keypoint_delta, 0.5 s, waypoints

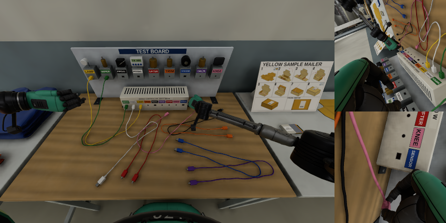R 198 507 524, 60 60 53, -70 8 71, 2, tips 15 34 123, 16 59 125, 7 45 63, -10 43 56, -22 42 51. L -366 322 378, 29 37 88, -94 -6 33, 12, tips 16 -28 124, 15 -66 125, 7 -43 74, -10 -40 66, -22 -39 59. Base. Head 0 43. Camera 566, 0 73 69, 100 0 0

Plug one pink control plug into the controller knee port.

R506539506497501505503500498t506530486i507468483m500500500r500500499l500500500 L500500500t500500500i500500499m500500500r500500500l500500500 B500500500
